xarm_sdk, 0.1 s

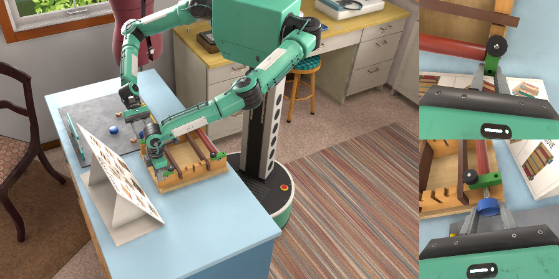R 556 -259 73, 42 67 -61, 85 -53 -1, 40. L 730 -37 83, -1 0 -100, 53 85 0, 20. Base. Camera 1602 760 1267, -64 -41 -65, -54 84 0
right.set_servo_cartesian([556.3, -258.9, 73.2, -179.5, -52.2, 57.6])
right.set_gripper_position(313)
left.set_servo_cartesian([730.3, -37.1, 82.8, -179.8, -0.4, 148.2])
left.set_gripper_position(151)
base.move(0.0, 0.0, 0.0)

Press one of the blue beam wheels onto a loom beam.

right.set_servo_cartesian([559.6, -253.1, 73.0, -179.9, -52.2, 57.8])
right.set_gripper_position(237)
left.set_servo_cartesian([730.5, -36.9, 82.7, -179.9, -0.4, 148.3])
left.set_gripper_position(0)
